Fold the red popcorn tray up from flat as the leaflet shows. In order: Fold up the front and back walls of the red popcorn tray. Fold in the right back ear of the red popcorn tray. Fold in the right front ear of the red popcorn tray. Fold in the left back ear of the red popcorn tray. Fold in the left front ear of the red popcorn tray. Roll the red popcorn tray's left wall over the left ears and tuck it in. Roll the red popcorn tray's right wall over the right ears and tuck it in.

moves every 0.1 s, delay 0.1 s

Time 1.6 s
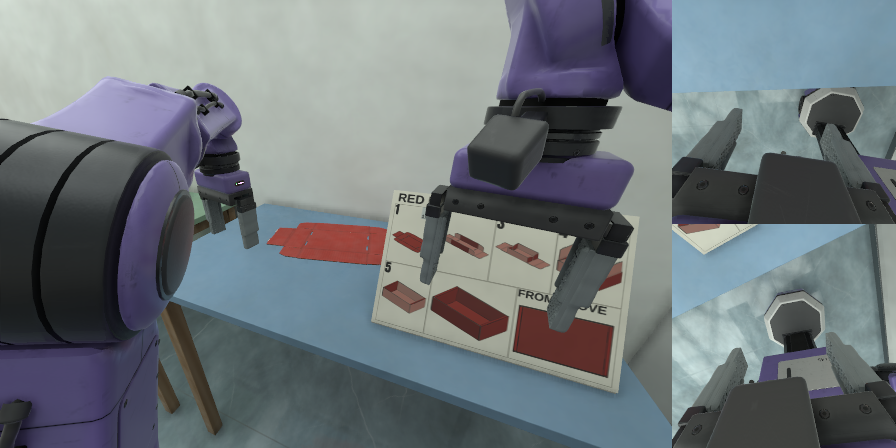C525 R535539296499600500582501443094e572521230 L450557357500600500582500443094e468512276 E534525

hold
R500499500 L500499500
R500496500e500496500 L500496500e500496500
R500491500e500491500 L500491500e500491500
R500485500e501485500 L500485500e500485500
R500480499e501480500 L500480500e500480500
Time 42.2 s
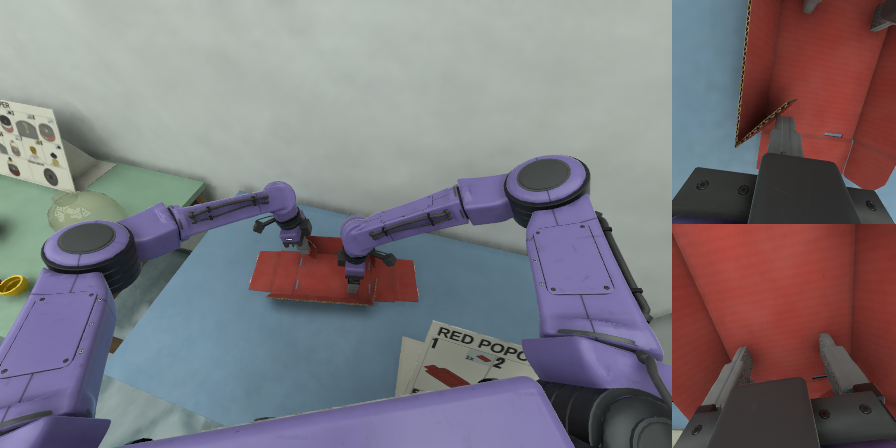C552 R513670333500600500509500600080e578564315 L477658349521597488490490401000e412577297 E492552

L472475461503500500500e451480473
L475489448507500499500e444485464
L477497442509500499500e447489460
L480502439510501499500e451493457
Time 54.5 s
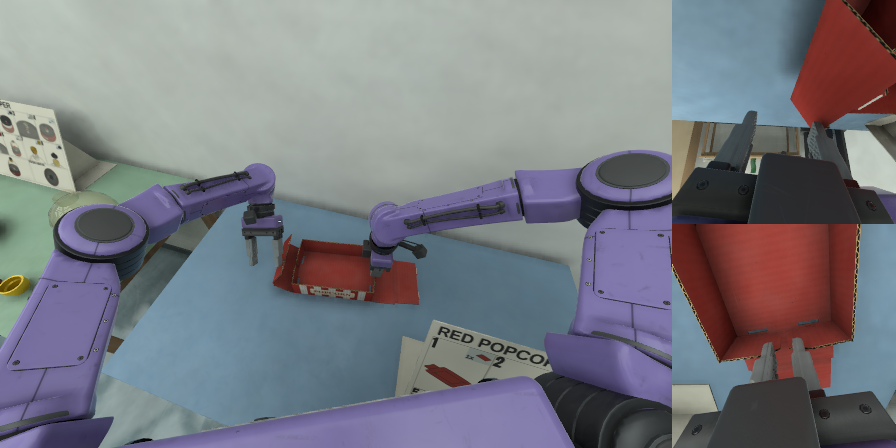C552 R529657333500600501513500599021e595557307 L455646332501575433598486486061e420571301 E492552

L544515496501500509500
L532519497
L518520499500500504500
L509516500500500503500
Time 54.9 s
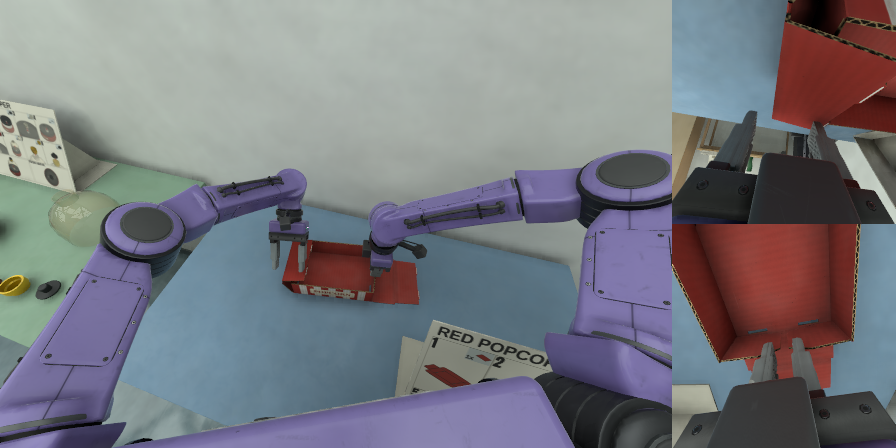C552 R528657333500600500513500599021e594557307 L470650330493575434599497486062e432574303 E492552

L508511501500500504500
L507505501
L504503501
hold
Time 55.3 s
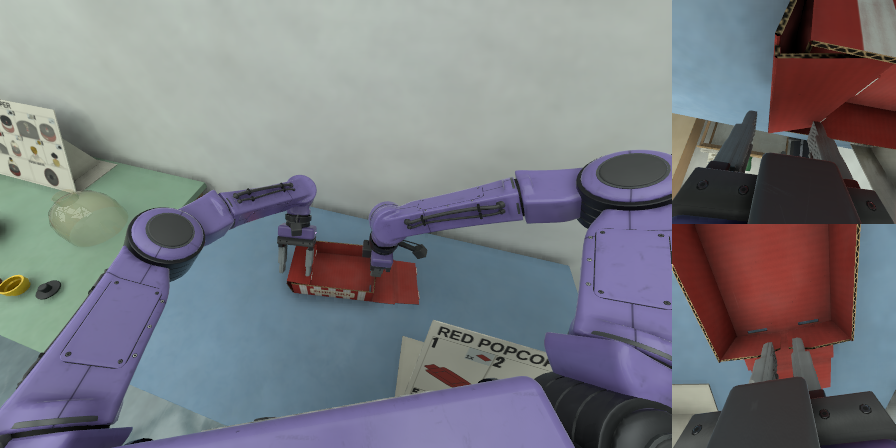C552 R529657333500600501513500599021e595557307 L473654329490575434599501486062e437577303 E492552

L500502502500500500469
hold
hold
hold
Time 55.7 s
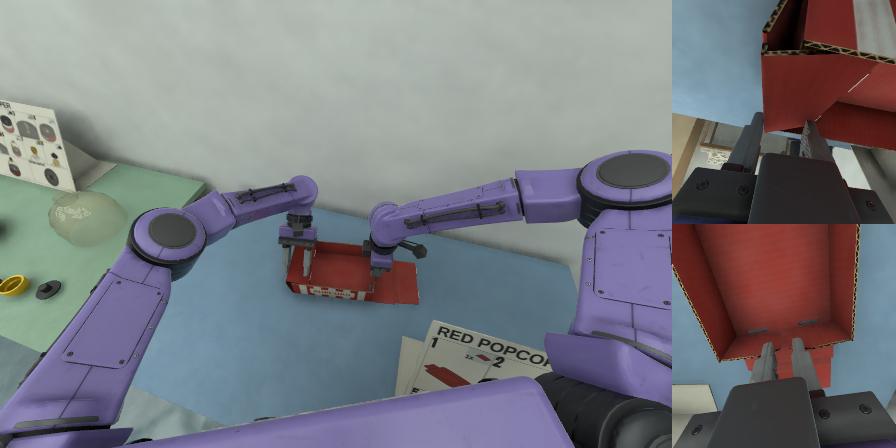C552 R529657333500600501513500599021e595557307 L473654329490575435599501486045e437577303 E492552

L500503502500500501500
L498509502501500505500
L496516502501500509500
L496522502501500511500
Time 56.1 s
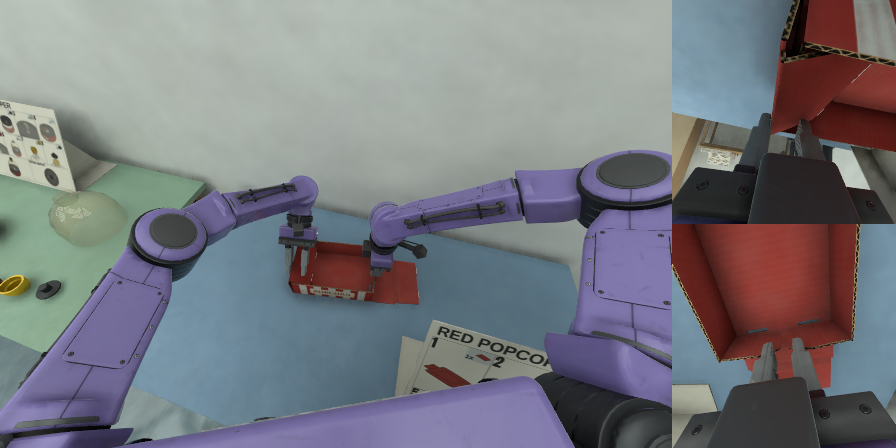C552 R529657333500600501513499599021e595557307 L473654329489575435599503486031e438577303 E492552

L494525502501500511496
L493526502501500508500
R498503505499500500500 L498503505499500500500
L498503506499500498500
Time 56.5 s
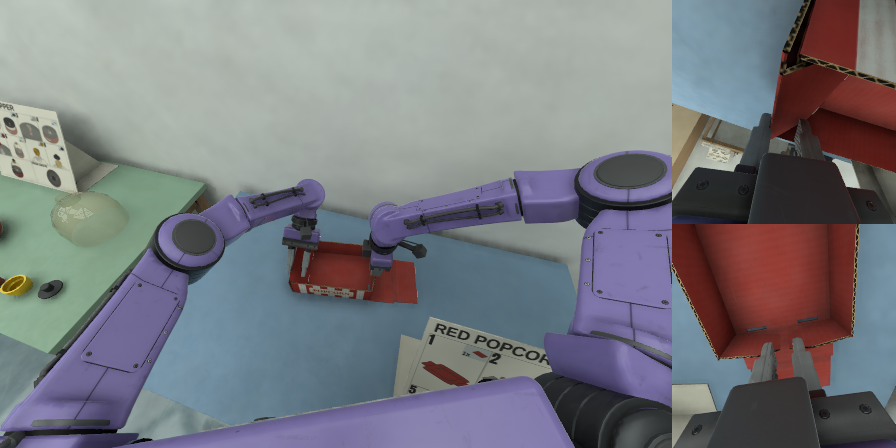C551 R528657335499600502513498599022e593557310 L472657332480575437598515487030e442579304 E492552

hold
hold
L501501500499500499503
hold
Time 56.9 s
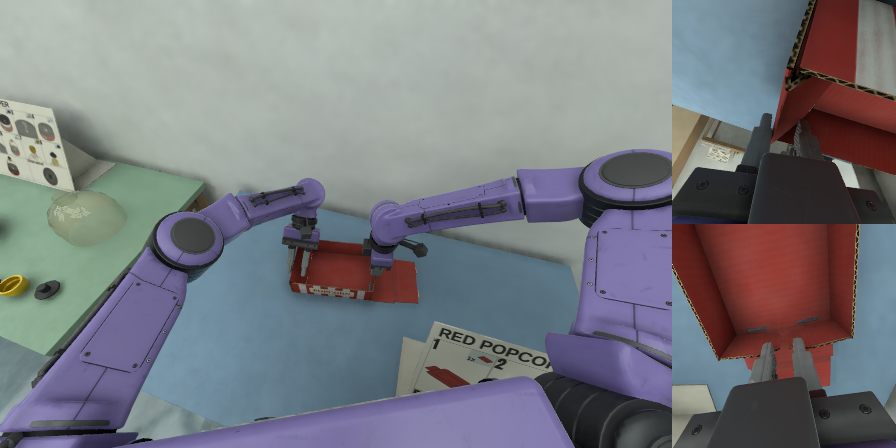C552 R529656333500600501513499599023e595556306 L473657330482575436598513487029e443578301 E492552

L500501500500500500497
hold
L499501501500500500503
R500507501 L498500501499501499500
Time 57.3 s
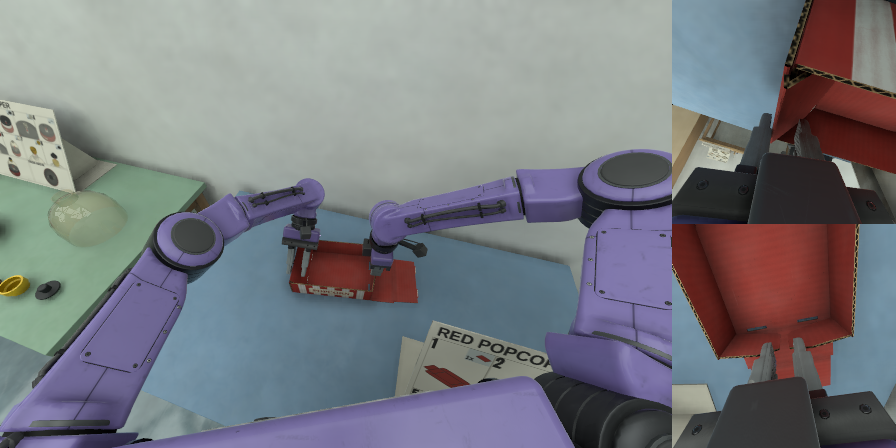C552 R529657333499600501513499599023e595556307 L472657330482575436598513487030e442578302 E492552

R500509501 L497500500498501498500
R500510501 L497502500
L497505501
L497508502
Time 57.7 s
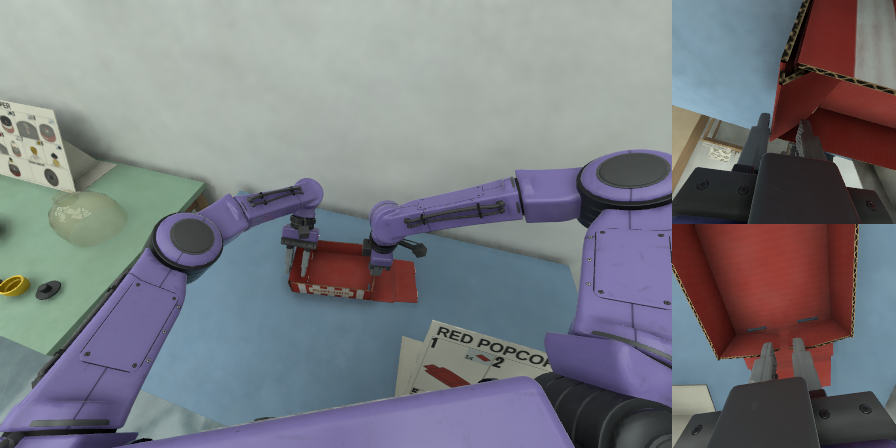C552 R528657334499600501513499599022e594557307 L472657330483574435598511486033e442579302 E492552

L497509502500500501500
L498509502500500502500
L498509502500500503500
L499509502500501503500
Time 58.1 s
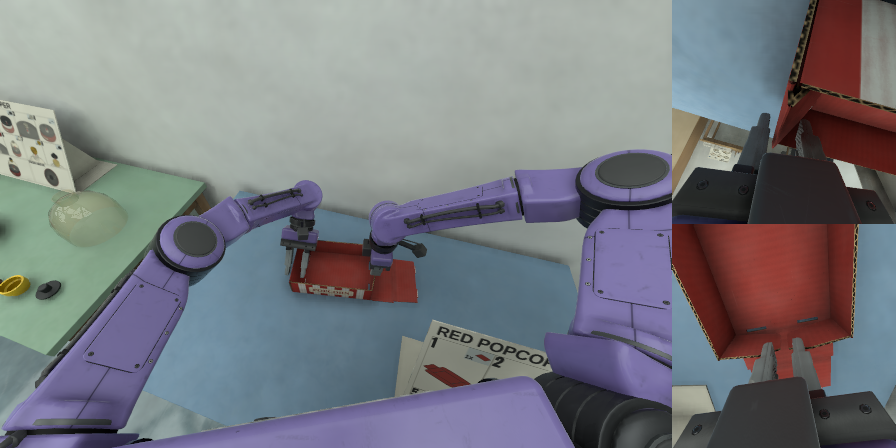C552 R528657334499600501513499599021e594557307 L471659330483574435598511487033e443580302 E492552

L499509502501501504500
L498508501
hold
hold
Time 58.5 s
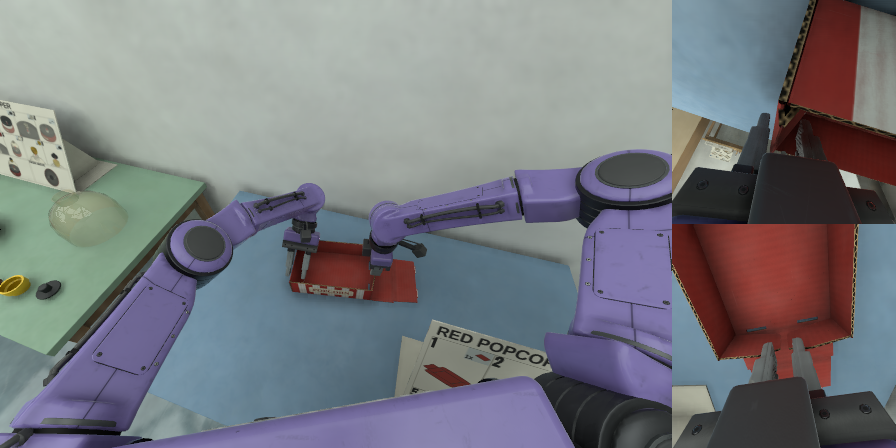C552 R528657334499600501513499599021e594557308 L471661331480574436598514486033e445582302 E492552

hold
L498503502
hold
L496504504
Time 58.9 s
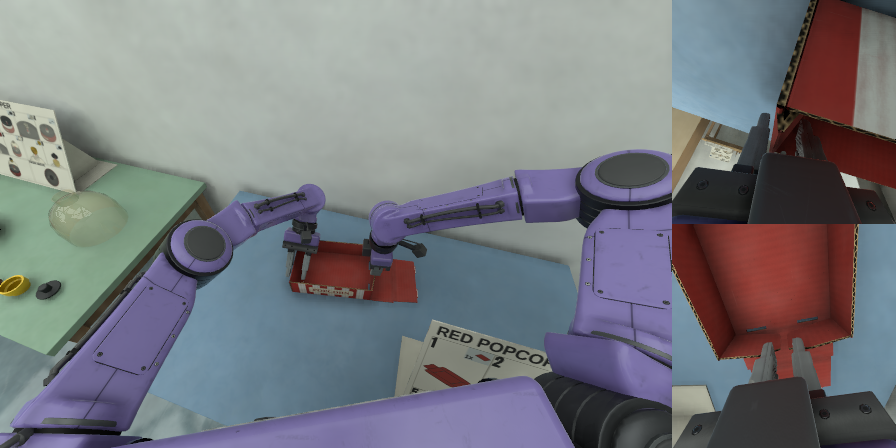C552 R528657334499600501513499599021e594557307 L471661330480574436598515486033e445582302 E492552

L494505506500500501495
L493506506
L493507505500500501485
L493509503
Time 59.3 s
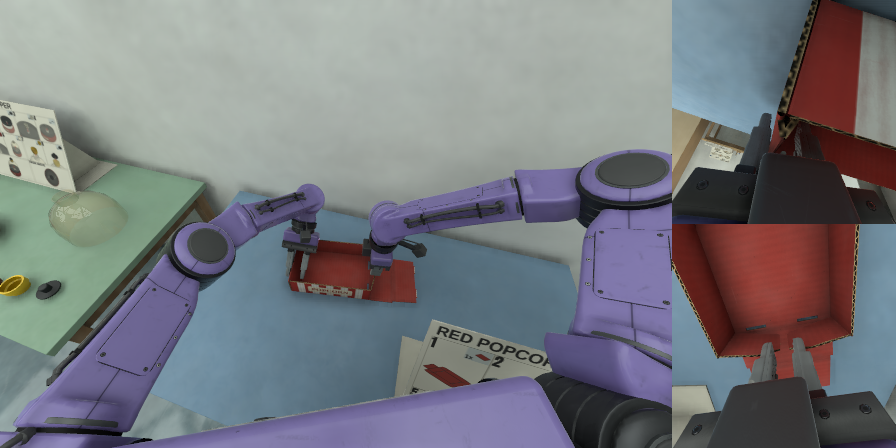C552 R528657334499600501513499599023e594557308 L471662331480574436598514486030e445584302 E492552

L495512502
L496514502
L496516502
L496516501
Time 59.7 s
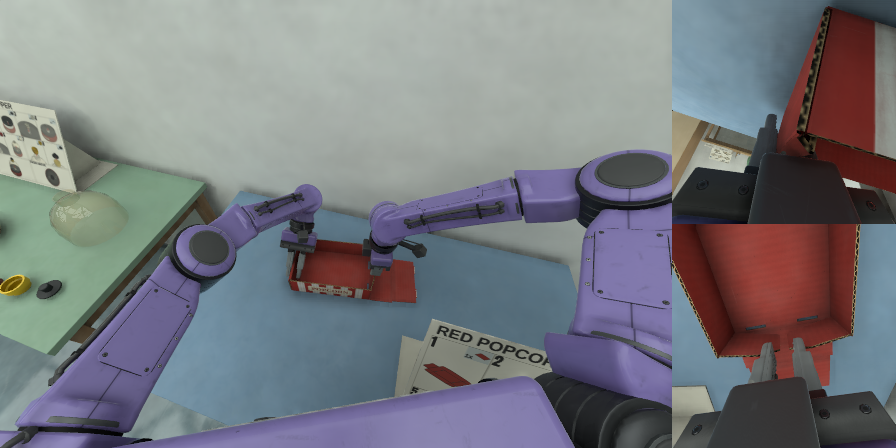C552 R529657334499600502513498599023e594557308 L469663332480574436598514486019e445585302 E492552

L496516501
L497515500
hold
hold
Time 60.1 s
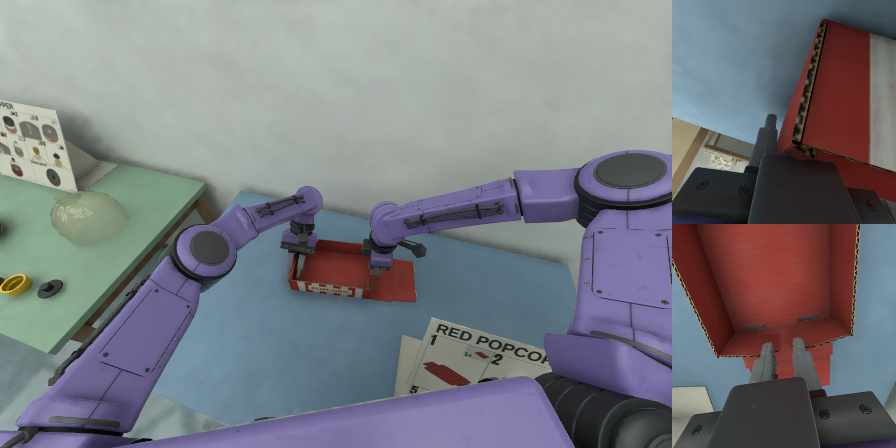C551 R529657335500600503513498599022e594557309 L469665334479577440598515485019e445585303 E492552

hold
hold
R500493501 L497507496493498502500
R500480501498501500500 L497505496494498501500
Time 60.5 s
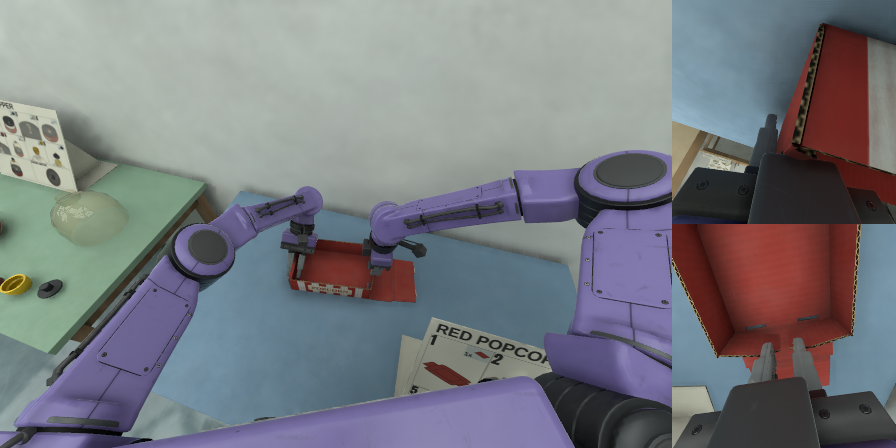C551 R529657335500600502513498599023e594557309 L469665335479578442598515485018e445584303 E492552

R499473502499508500500
R500474503499516500504e505485493 L497504495
R504483501499522501500
R510491501499524501505
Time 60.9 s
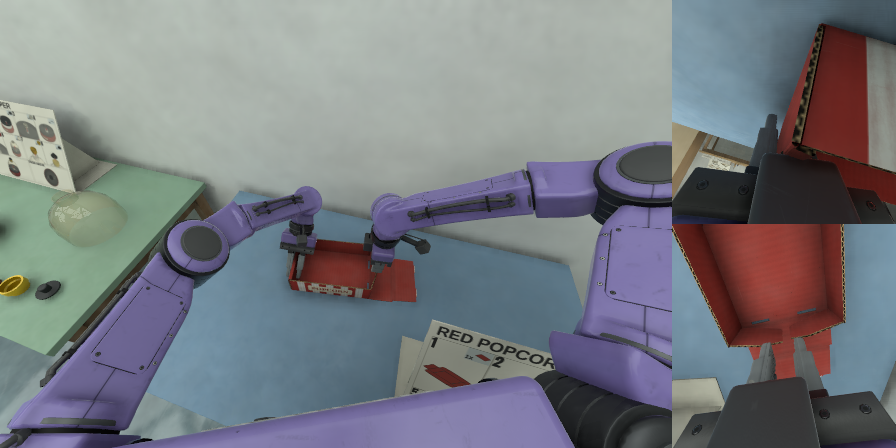C552 R529651333499600501518499598025e595552305 L469665333480579442598514485018e443582302 E492552

R515497499499525501500
R518499499499525501504
R519500498499524501500e515498488
R519501499499524501505e516500488
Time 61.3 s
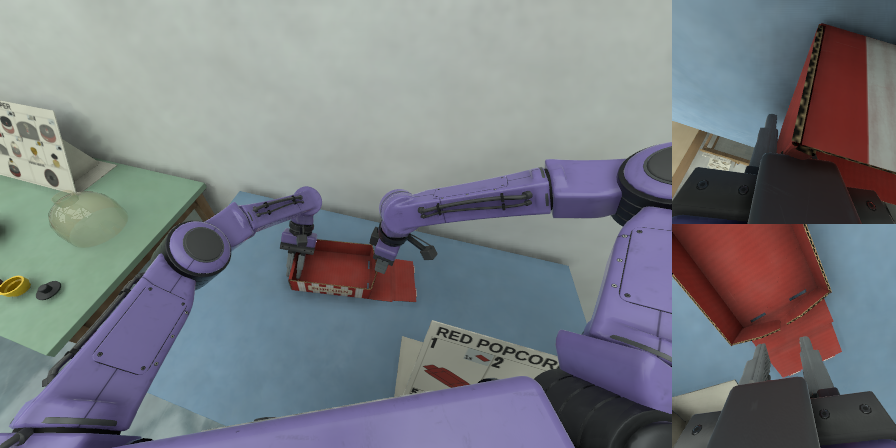C552 R533648332498600501548500588037e599550302 L469665333480578441598514486018e444583302 E492552

R519501498499524501500e515501488
R520501499499525500505e515500488
R519501498499525500500
R518502498498525500509
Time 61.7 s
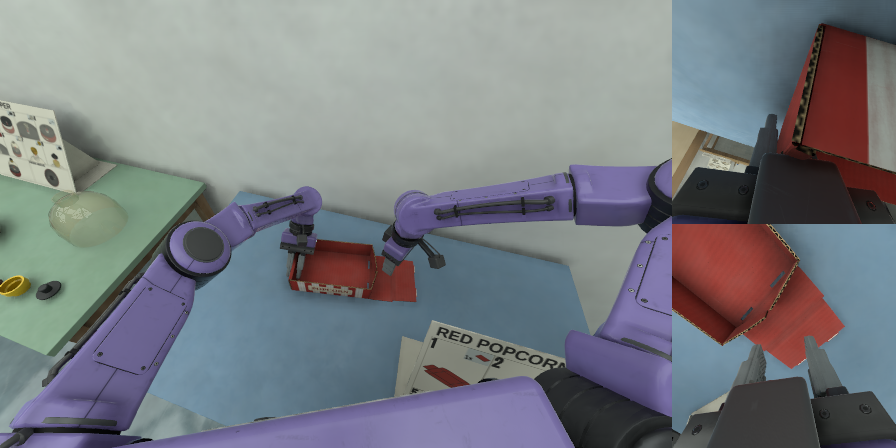C552 R540648331497600501571501571047e605550297 L469665333480578441598514486018e444583302 E492552

R515507499499524501500
R511513500499524501510
R508518500499524501500
R505520501499525501509e499506503
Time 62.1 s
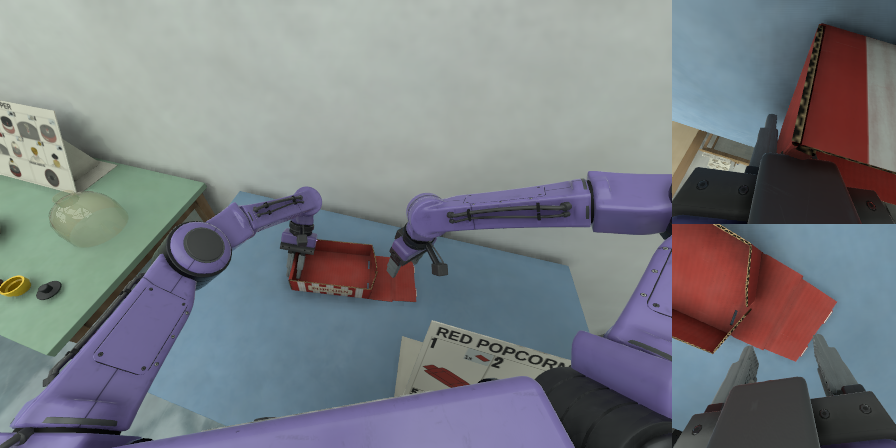C552 R545650330497600500588503548066e608550294 L469666333480578441598514486018e444583302 E492552

R505520501499525501500e499507503
R505520501499525501510e499507503
R506520500499524501500e499506503
R506520500499524501509e498505504
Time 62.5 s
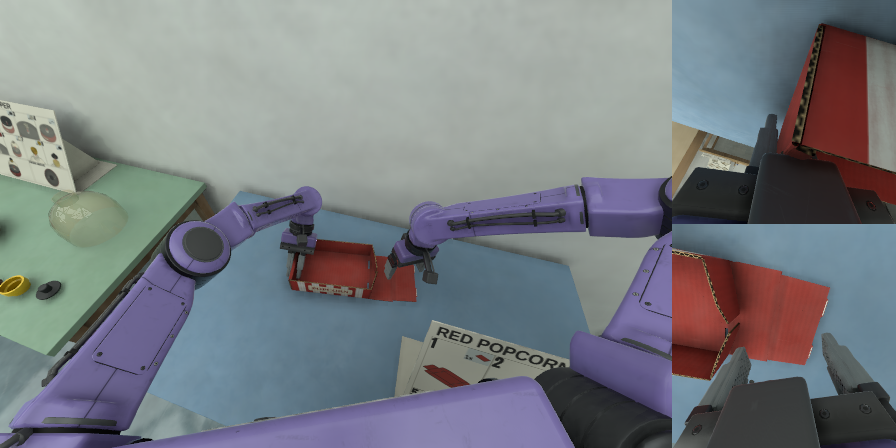C552 R548656330495600500598504520085e608551295 L469665333480578441598514486018e443583302 E492552

R506520500499524500500e497505505
R505519500499523500500e498505504
R503513501500516500500
R502508501500509500500
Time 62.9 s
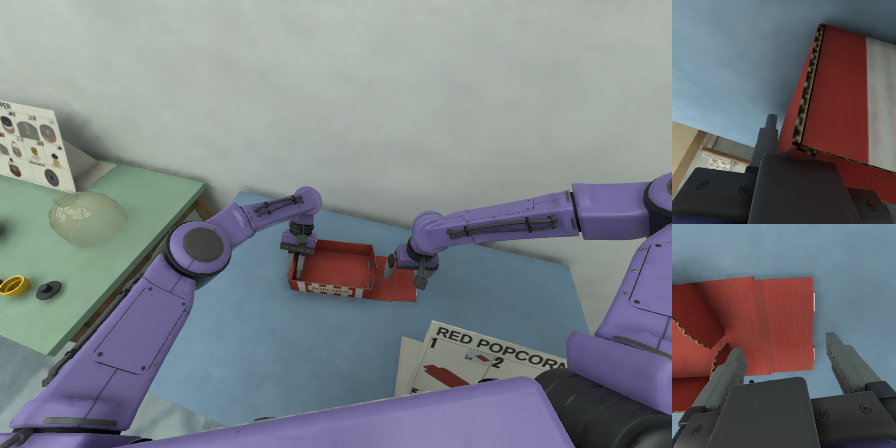C552 R550662330495600501600505492094e607553297 L469665333480578441598514486018e443583302 E492552

hold
hold
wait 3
R498500502
hold
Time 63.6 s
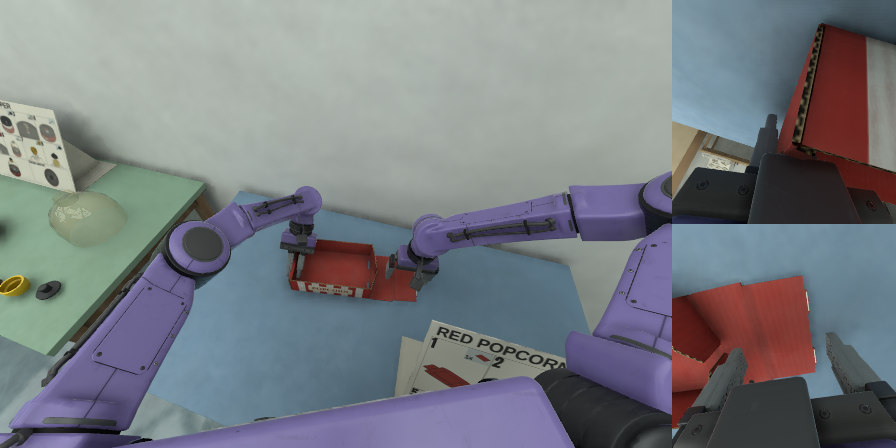C552 R550664330495600501599505484094e607554297 L469665333480578441598514486018e443583302 E492552

hold
R499501502
hold
hold
R498511504500499500500
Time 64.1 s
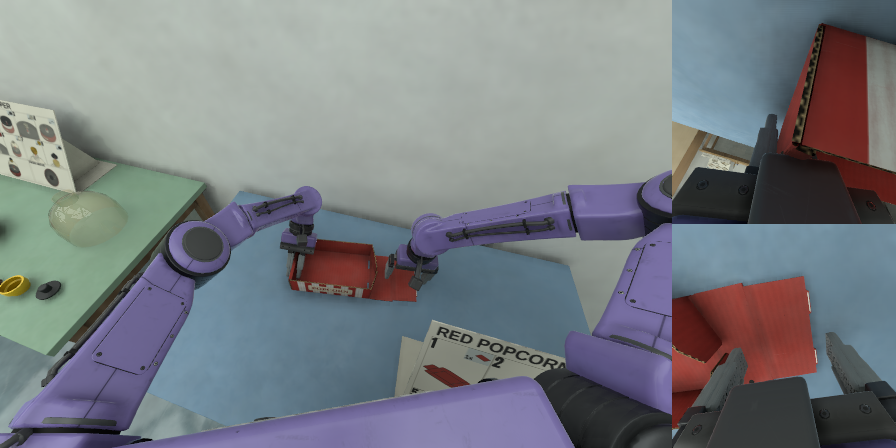C552 R550664330495600501599505484094e607554297 L469665333480578441598514486018e443583302 E492552

R496521507500498500500
R495522507
R493516506
R490508504
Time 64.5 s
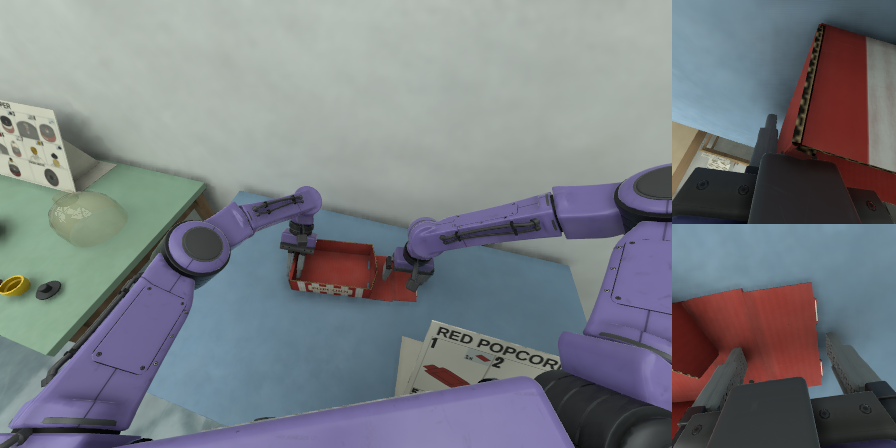C552 R549670331495600501599505486094e604556300 L469665333480578441598514486018e443583302 E492552

R488503503
R487499503
R490495503
R492489503
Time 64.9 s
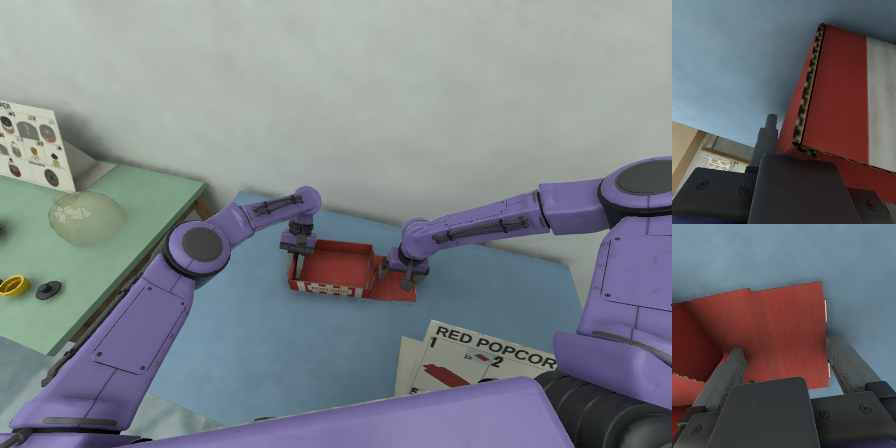C552 R547670332497600501599503486094e600556303 L469665333480578441598514486018e443583302 E492552

R493484503e507495494
R491482503
R488481503
R485483503
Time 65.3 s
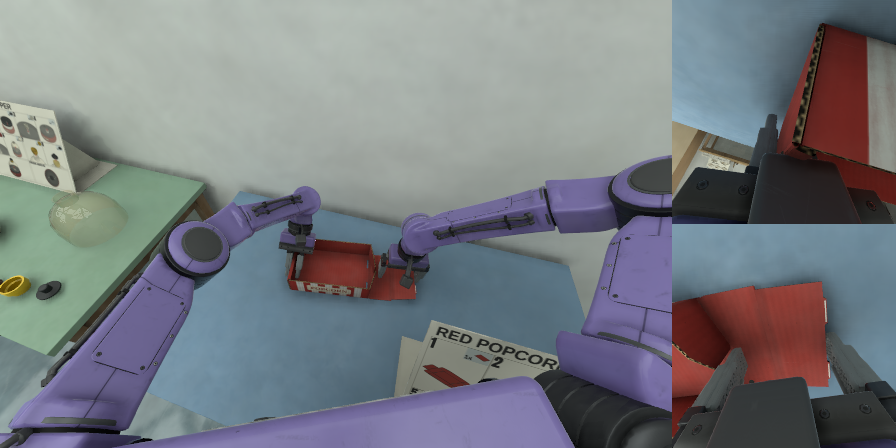C552 R545665332497600501599504486094e601554302 L468666334480578441598514486018e443583302 E492552

R485485503
R487490503
hold
hold
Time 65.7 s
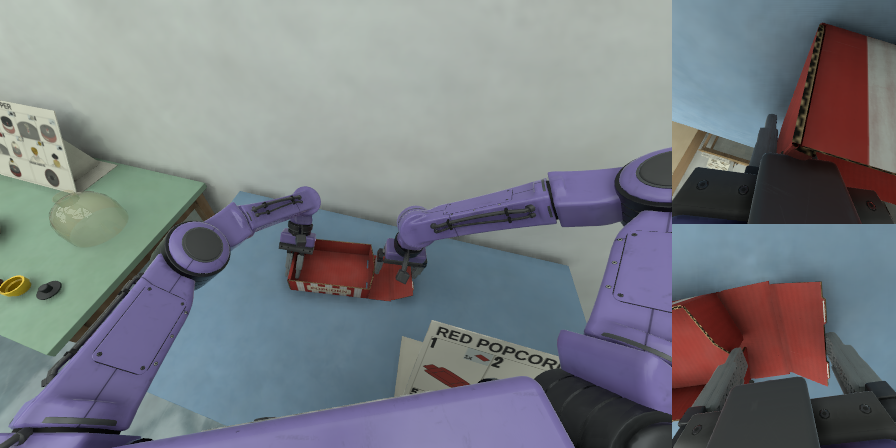C552 R543660333497600501599503486094e600551302 L468666334480578441598514486018e443583302 E492552

hold
hold
hold
R508510500500500501500
R521516498499500500500
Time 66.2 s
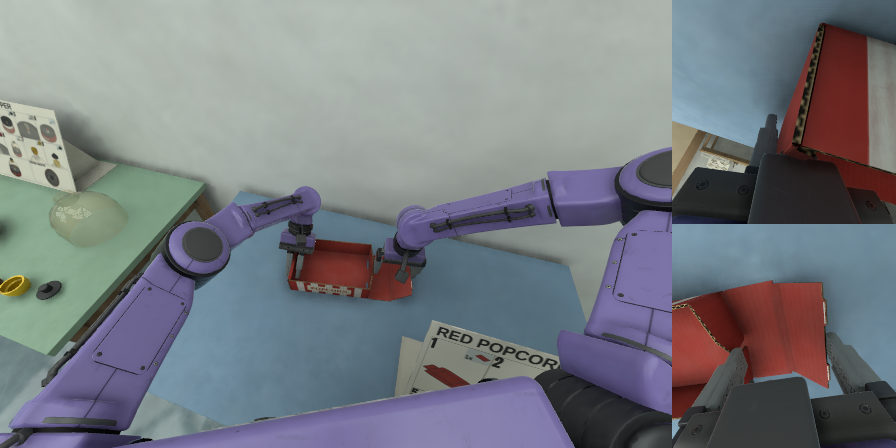C552 R542660333496600501599504486094e600551302 L468666333480578441598514486018e443583302 E492552

R536515490492500500500e525514485
R546506481484500500460
R552500475479500500460
R550497474477500500460
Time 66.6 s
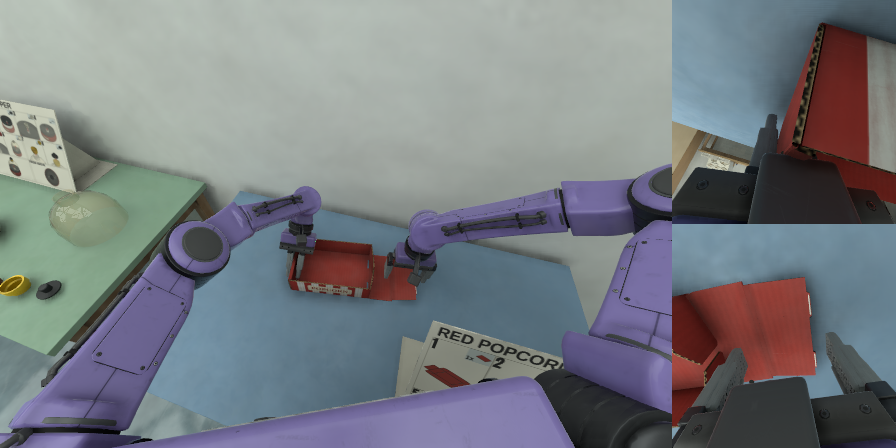C552 R550664330497600497599503486094e607554298 L469666333481578441598514486018e444583302 E492552

R537499475476500501467
R521503477475500502500e502513502
R507512485474500503500
R499520493474500503500
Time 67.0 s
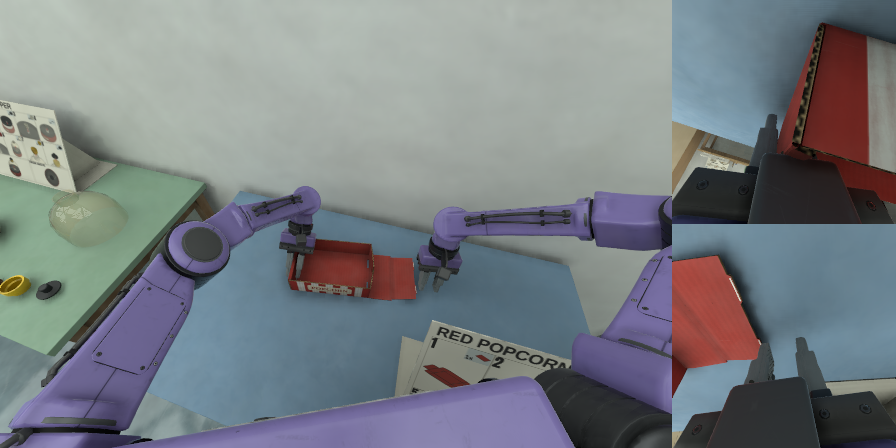C552 R565663320495595468599500485029e613557293 L469665333481578441598514487018e443583302 E492552

R492517500475500503500
R487508503476499504500
R486496504483499506500
R487488503491499509500
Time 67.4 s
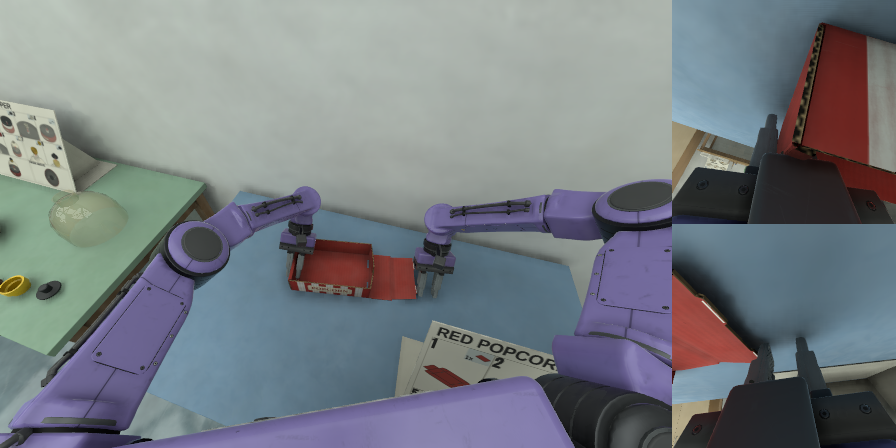C552 R565668318492583445599500485029e603565303 L469666333481578441598514487018e443583302 E492552

R485481504498500512500
R482477504501501514500
R477472505501501513500e513493489
R472467506501501511500e510492491
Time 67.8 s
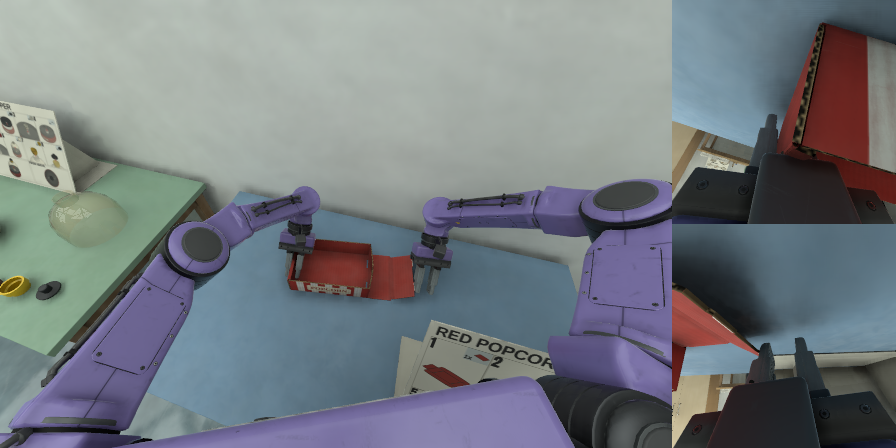C552 R560663319484575436599510487027e603565303 L468666334481578441598514487018e443583302 E492552

R466464507501501507500
R462464507501501503518
R458471507500501498500
R455481507499501493534
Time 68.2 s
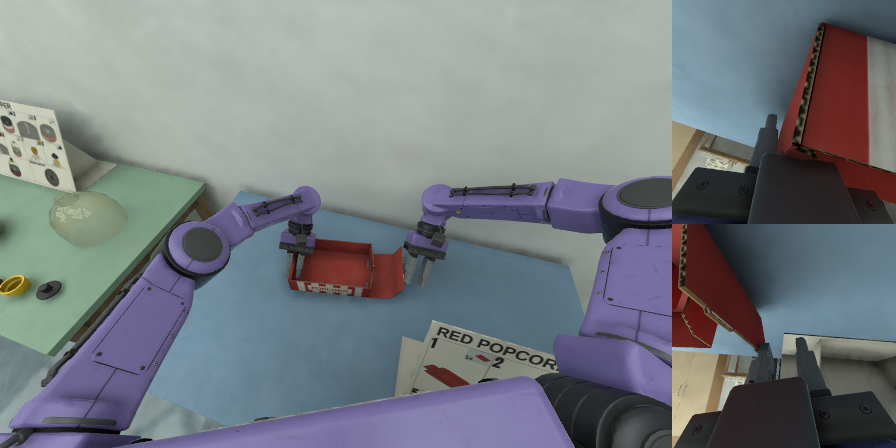C552 R552653320476574437597520487028e604561302 L469665333481578441598514487018e443583302 E492552

R454492507499501490500
R455501508499501489500e456497523
R455509508499500490500e454505522
R457515507499500491500
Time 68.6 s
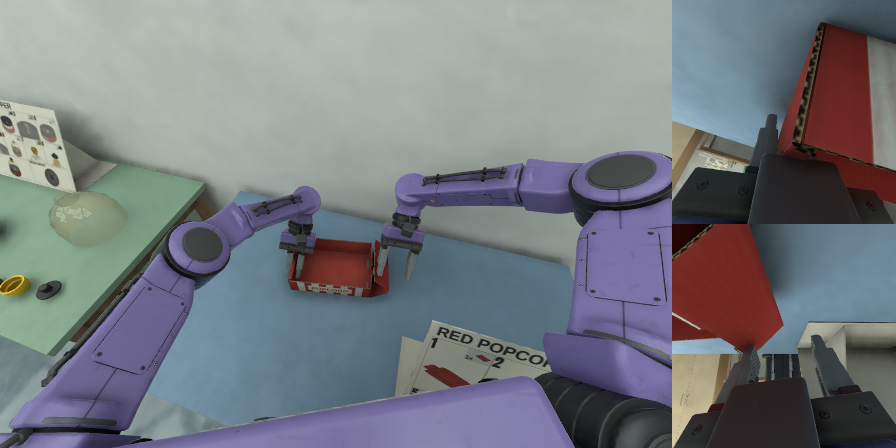C552 R536647323483575436598510486062e592557309 L469665333481578441598514487018e443583302 E492552

R469519505499500494500
R482520503
R490516502500501497500
R492510502500500496500
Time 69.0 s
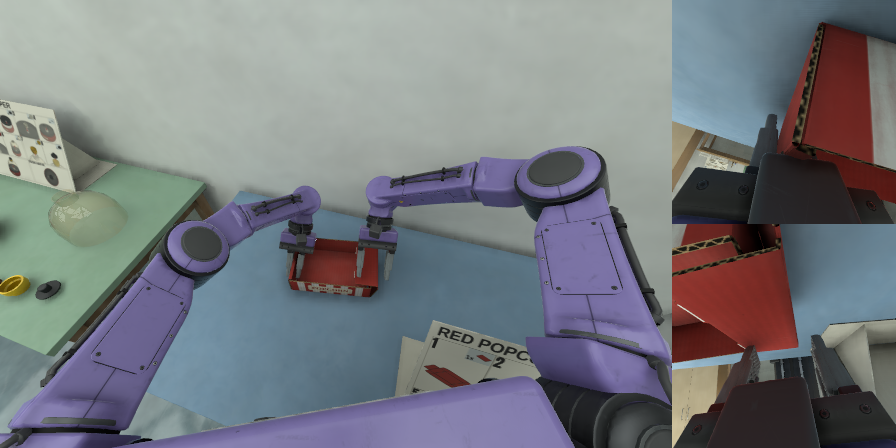C552 R524652324489575435599502486062e579561314 L469665333481578441598514487018e444583302 E492552

R494505502
R496503502
hold
R500502502500500500469
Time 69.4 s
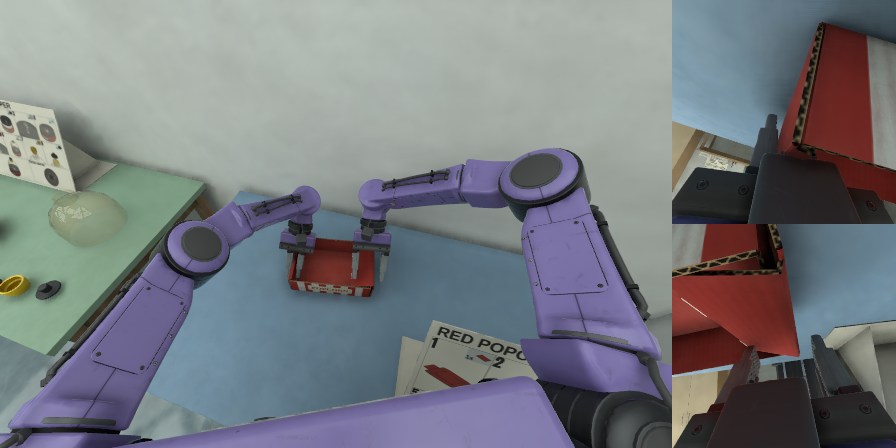C552 R522654325492575435599498486062e575562316 L469665333481578441598514487018e443583302 E492552

hold
hold
R500501501
hold
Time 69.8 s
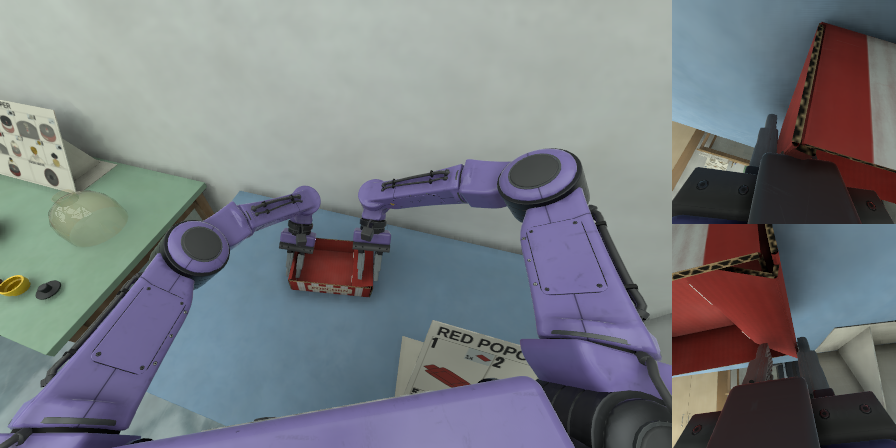C552 R522654325492575435599499486032e575562316 L469665333481578441598514487018e443583302 E492552

hold
hold
R500503501499501499500
R501505501499501497503
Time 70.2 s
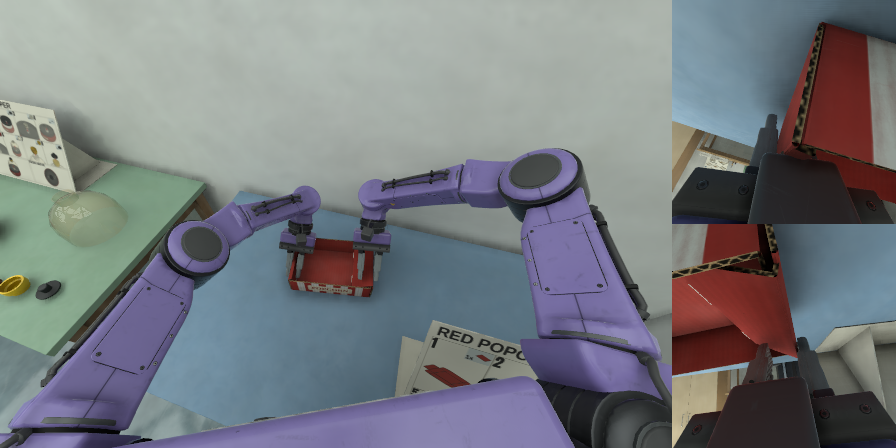C552 R522654325492575435599499486032e575562316 L469665333481578441598514487018e443583302 E492552

R501507501499500495500
R501508502499500493500
R501509502499500493500
R501509501
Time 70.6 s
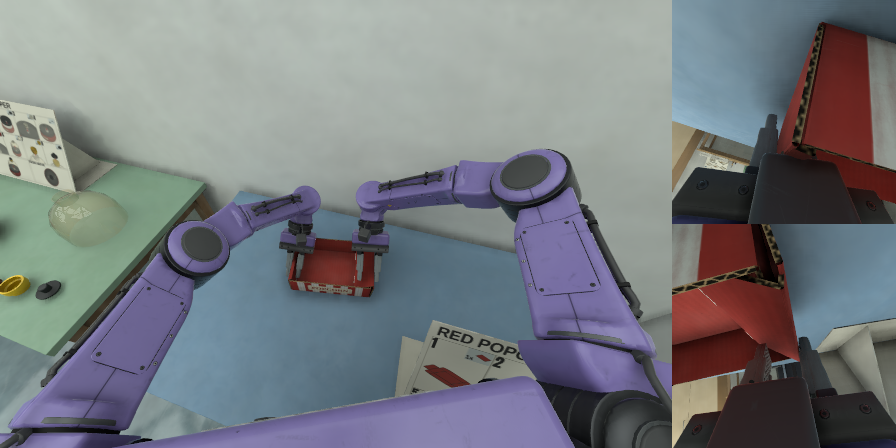C552 R522656325496575434599493486035e573563316 L469665333481578441598514487018e443583302 E492552

R501510501500500497500
R501510501500500497500
R502509501
R502508501499500497500
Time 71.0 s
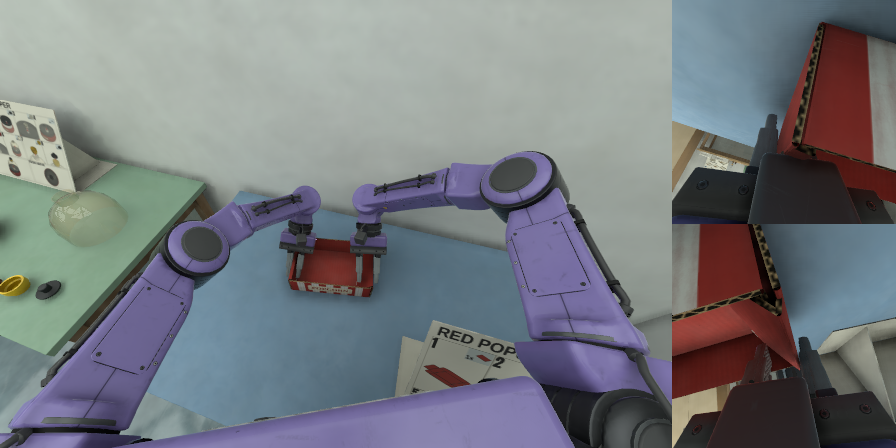C552 R522658325499575434598489486035e570564317 L469665333481578441598514487018e443583302 E492552

R502508501499500497500
R501508501499500497500
R501507501500500497500
hold
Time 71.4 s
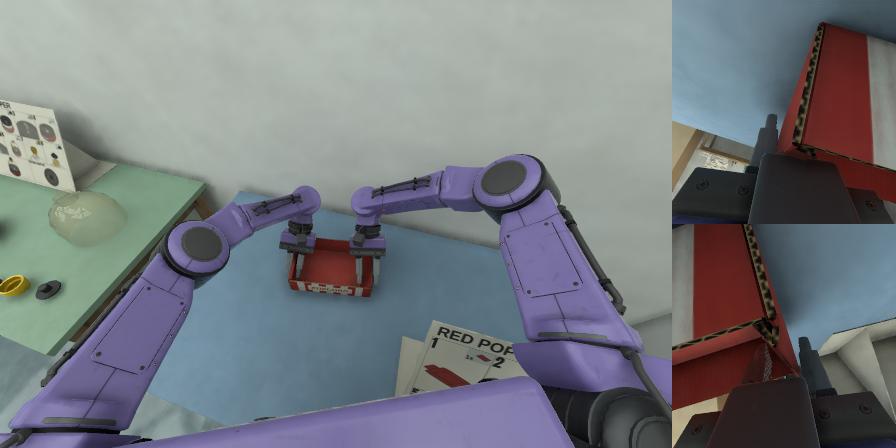C552 R523661325501574433598486486035e568566317 L469665333481578441598514487018e443583302 E492552

hold
hold
hold
R502503501
R504504501500500500493
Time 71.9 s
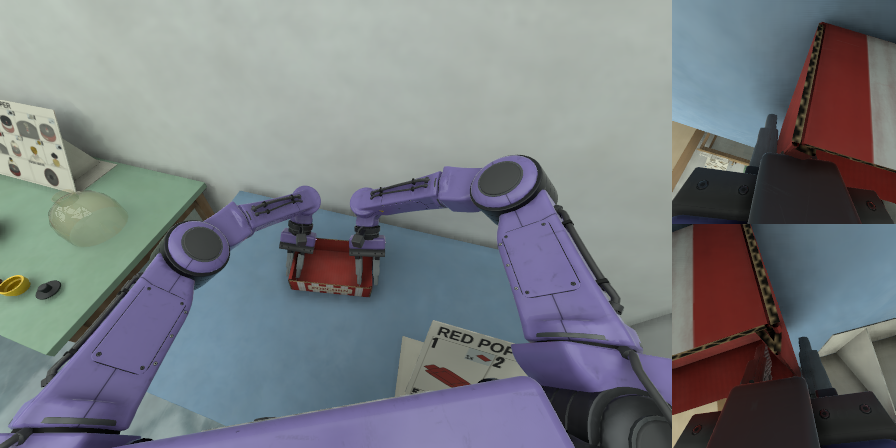C552 R523661325502574433598484486035e567566317 L469665333481578441598514487018e443583302 E492552

R505505501
R505506501500500500481
R507508501e504508501
R505512501
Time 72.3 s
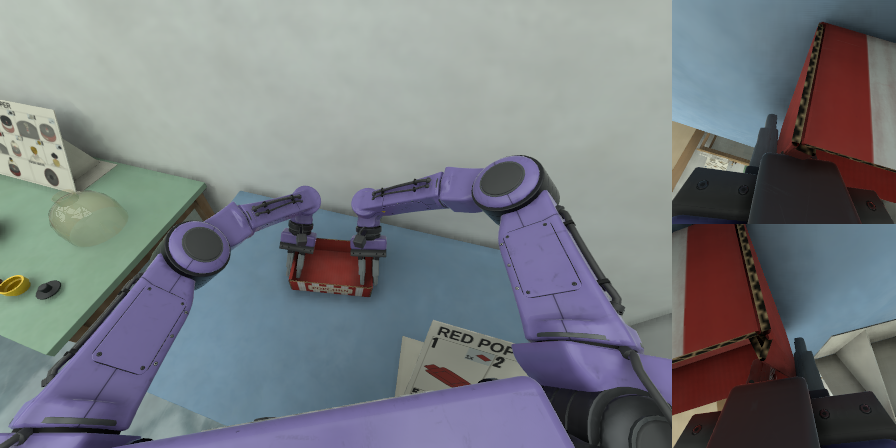C552 R524662325501574433598486486022e568566318 L469665334481578441598514487018e444583302 E492552

R505515501
R504516501
R503516500 L498507495
R503516500 L498508495
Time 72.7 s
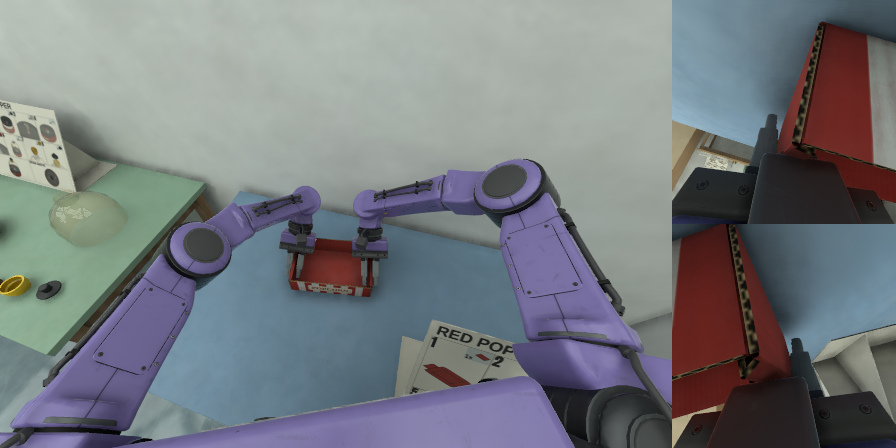C552 R524664325501575434598486486019e569568318 L469665334481578440598514487018e444584302 E492552

L498509495
hold
hold
hold
